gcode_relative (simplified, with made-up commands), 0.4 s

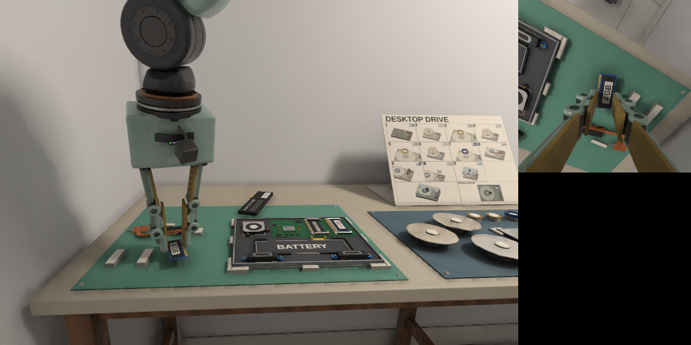R 907 -403 49, 9 -23 -97, 93 36 0, 28. Base. Camera 781 57 288, -7 -97 -25, -100 6 1

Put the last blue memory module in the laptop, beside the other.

G91 G1 X-37.5 Y-12.5 Z21.9 A-0.2 B0.2 C20.3 S22.6
